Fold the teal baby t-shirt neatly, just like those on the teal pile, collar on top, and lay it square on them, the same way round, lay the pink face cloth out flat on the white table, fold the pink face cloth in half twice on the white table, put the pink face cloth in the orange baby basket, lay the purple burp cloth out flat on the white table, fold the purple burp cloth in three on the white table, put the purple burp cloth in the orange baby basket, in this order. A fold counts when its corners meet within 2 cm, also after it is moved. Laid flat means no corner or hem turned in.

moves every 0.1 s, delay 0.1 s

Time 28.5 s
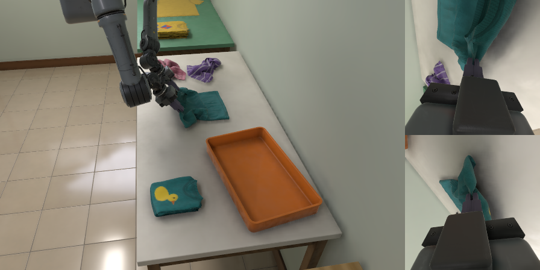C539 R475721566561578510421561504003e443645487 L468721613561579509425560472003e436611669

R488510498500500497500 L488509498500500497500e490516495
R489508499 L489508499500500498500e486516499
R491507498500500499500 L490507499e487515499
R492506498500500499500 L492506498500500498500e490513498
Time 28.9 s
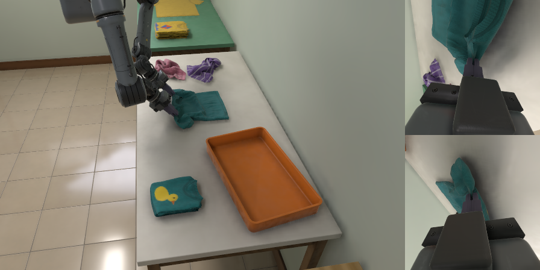C539 R469725565564576510423564505003e439646489 L462726612564576510428564472003e432618667

R494505499 L494504499e491510498
R494504499500500499500 L494504500501500499500e492508498
R495503499 L496503500e493507498
R496503499500500499500 L495503499500500499500e494506498
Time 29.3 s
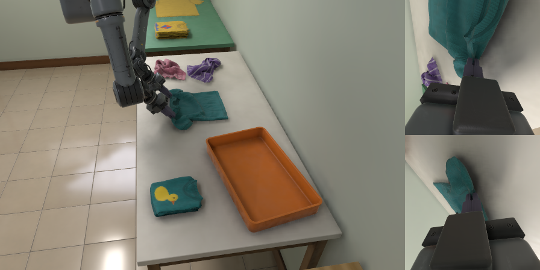C539 R466728565565575510424565505003e436647490 L458728611565575511429565473003e427623666

R496502499 L496502499e495506498
R496502500 L496502500e496505499
R498501500500501499500 Le498503499
hold
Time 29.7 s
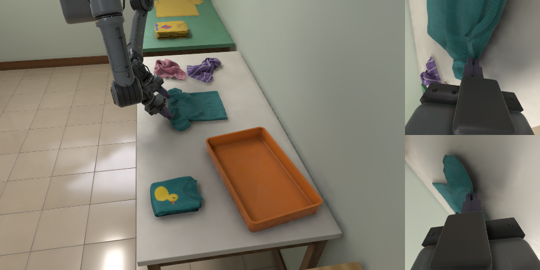C539 R464729564566575510425566505003e435648491 L457729611566575510430566473003e425625666

hold
hold
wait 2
R500500499500500500525 L500500500500500500525
Le496503500
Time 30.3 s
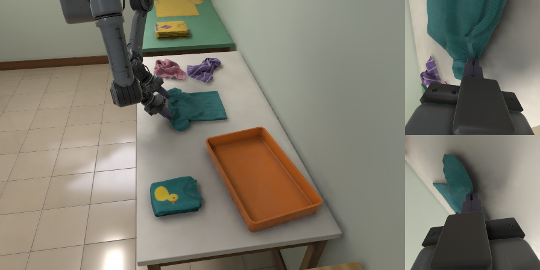C539 R464729565566574510425566505003e435648491 L457729611566575510430566473003e425625666

Le495503501
hold
R500500501
hold
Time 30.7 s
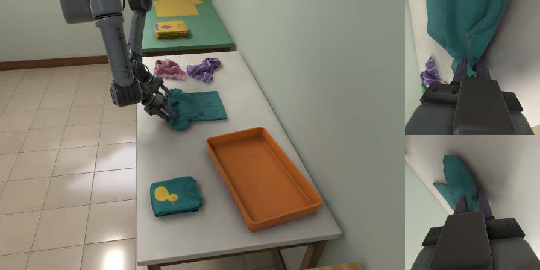C539 R464729564566574510425566505028e435648491 L457729611566575510430566473028e423626666

hold
Le497502500
Le494504501
R500499500 L500499500
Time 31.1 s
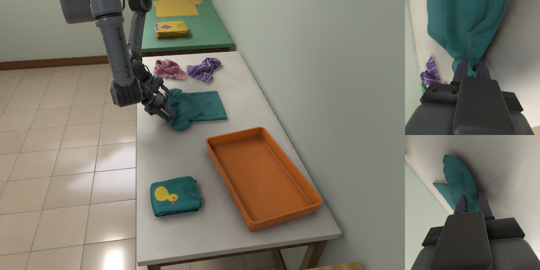C539 R464729564566574510425566505028e435648491 L457729611566574510430566473028e423626666

Le494503502
hold
R499499500 L499500500e493504501
R498499500 L499499500e493504501
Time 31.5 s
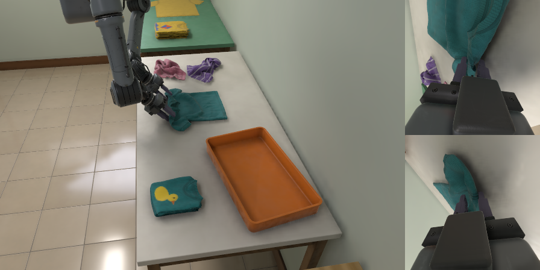C539 R464728564566574510425566505028e435648491 L457729611566575510430566473028e421627667

R495499499 L495499500e494504501
R491498498e490501496 L491498499e495504499
R487498498e483501495 L486498498e494506498
R483498498e479501496 L483497497e491507497
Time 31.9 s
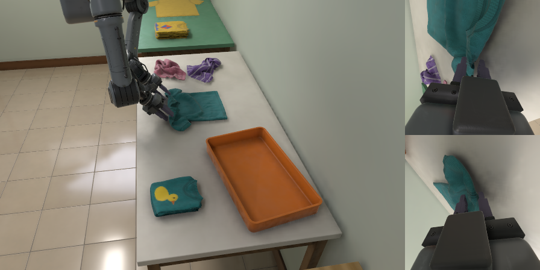C539 R461728564566574510425566505028e433648491 L454728611566574510430566473028e418629668

R483497498e481500496 L483497497e489508497
R485496497 L484497498e488508497
R488496497499499501500 L488497498500499500500e488507500
R492496499498497503500 L492496499499498502500e488504505
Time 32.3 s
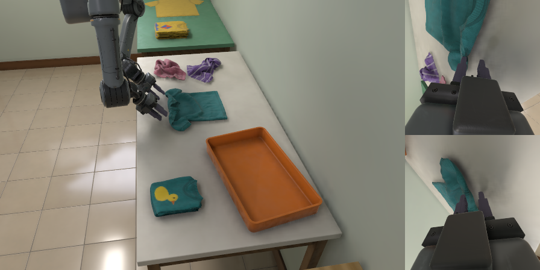C539 R454726563566575510425566505028e425648490 L447727609566575510430566473028e413632667

R494496499497494505500 L494495499497496505500e486500512
R496495498495492506500 L495494501496495507500e480498517
R496492497494491507500 L495493501495494508500e474498519
R496491496494491508500 L495491503495493509500e474496519
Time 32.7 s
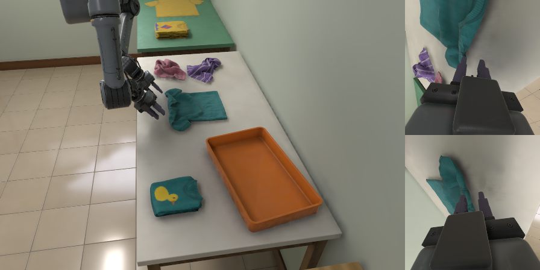C539 R452724562559580511420560494028e427647486 L444724609558580511426558465028e406632672

R497489495494491509500 L496489503495493509500e476494518
R498487494493491509500 L496487503495494508500
R497486492493491508500 L496486504495494508500
R497485492494491508500 L495485505495494509500
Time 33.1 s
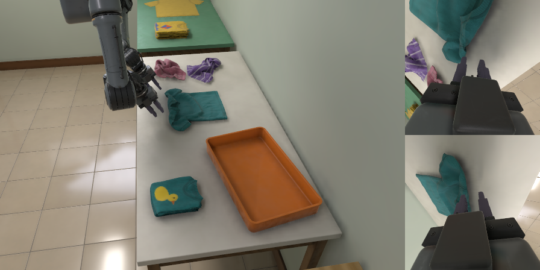C539 R450719560546588510415547477028e432645480 L442719611546588510424545454028e395630679

R498484492494491508500 L495484504495494509500
R499483491494491508500 L496483504495494508500
R499484491494492508500e518494495 L498483504495494507500
R499485492495493507500e524494499 L498484504496495507500
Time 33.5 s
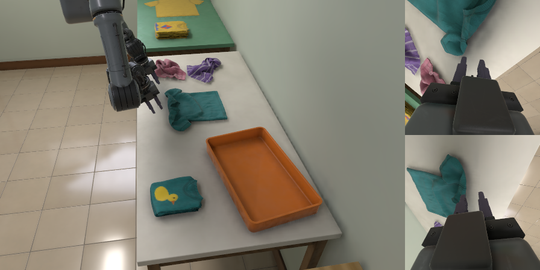C539 R449711556533594508414533461028e437642475 L440712613534594506424531443028e378630682

R500485493495493506500e528493501 L499484505497496506500
R500489494496495504500 L499489506498497504500
R500496497 L500496505499498502500
hold
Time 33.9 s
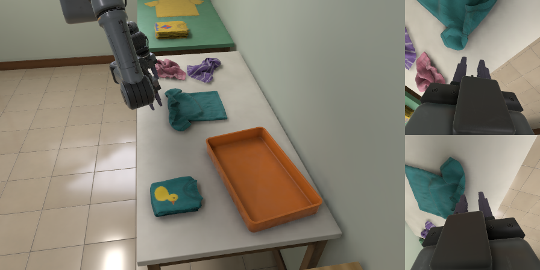C539 R449706553526597504416525452028e448639475 L439706614526597504425523438028e360636672

hold
hold
hold
hold
L500500499
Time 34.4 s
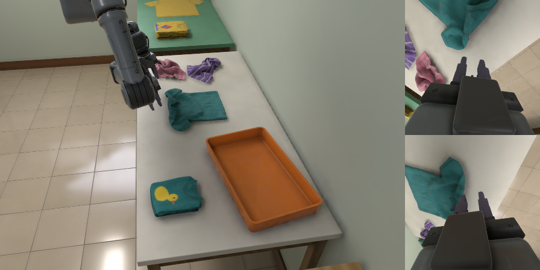C539 R449706553526597504416524452028e448639475 L439706615526597504425522437028e359637671

hold
hold
hold
R502500501500498501500 L503500500500499501500
R504500502499496501500 L505500500500497501500
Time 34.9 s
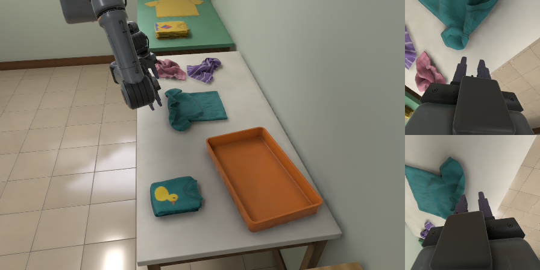C539 R449706553526597504416524452028e448639475 L439706615526597504425522437028e359637671

R504500500499496501500 L504500499499496501500
R506499503500495501500 L507500501499496501500
R505500503499494502500 L507500500499495502500
R507501503499494502500 L507500499499495502500
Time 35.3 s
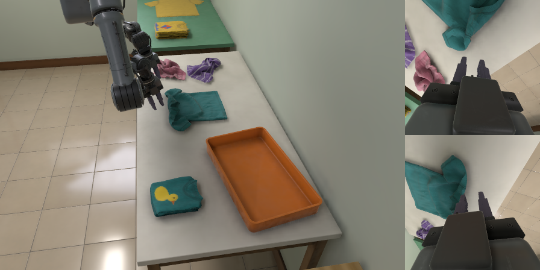C539 R451706554524597505419522446028e439639471 L442706615524597504428521433028e358640664

R509501504499493502500 L509501500499494502500
R509501504499492502500 L509501501499493502500
R511501503499491502500 L510501500499492503500
R511502504498490502500 L513502500499492503500
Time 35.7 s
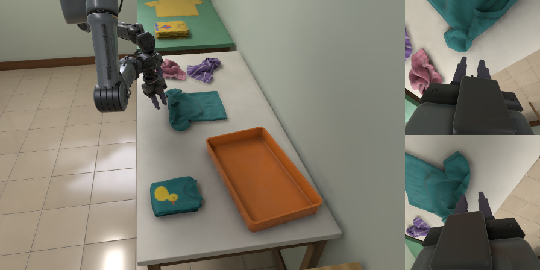C539 R455707556520598505424518437028e426641471 L445707615520598504434517427028e356644654

R513503505498489503500 L514503499498491503500
R516503507498488503500 L516503500498490503500
R514504507498488504500 L516503499498489504500
R517504507498487504500 L518504499498488504500
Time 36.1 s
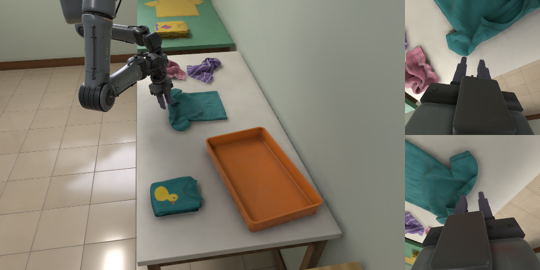C539 R460708558514599505435513425028e413643478 L451708614514599504444511418028e360648641

R518505507497485504500 L520505498498488504500
R519505509497485504500 L520505499498487504500
R520505510497485504500 L521505498498487505500
R519506510497484504500 L522506498498487505500
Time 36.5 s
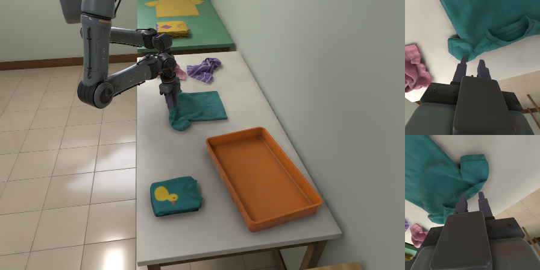C539 R468710561507600503453506412028e409647490 L460710614507600503460505408028e369651631

R520507510498484504500 L523507497498486504500
R521508511499483503500 L523508497498485503500
R524511513499483501500 L525511497499485501500
R526513514499483500500 L528513496500485500500
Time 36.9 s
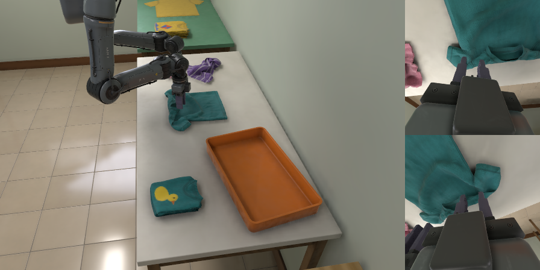C539 R477713566500600500476501403028e413650502 L470713613500600500481500402028e381651626

R525514514500484500500 L528514496500486500500
R522515513500485500500 L525515497500486499500
R515515510500485500500 L518515497500487499500
R510514506501487500500 L512514498500489500500
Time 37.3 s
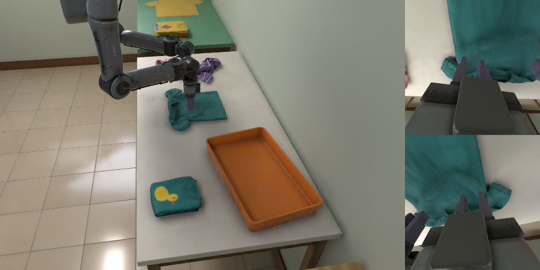C539 R488720572500600499501499400028e422651512 L482720611500600500503500400028e394650626

R505512503501492500500 L505512499500493500500
R502511501500496499500 L501511500500496500500
R499510500 L499510500
R499509499 L500509499
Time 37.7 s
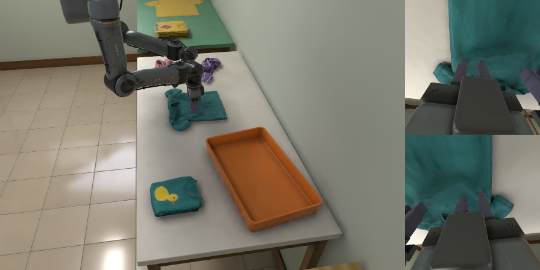C539 R491725574500600500515500401028e424651515 L485725611500600500515500401028e398649626

R499508499 L499508500
R499507500 L499506500
R499506500 L498506500
R498506500 L498506500
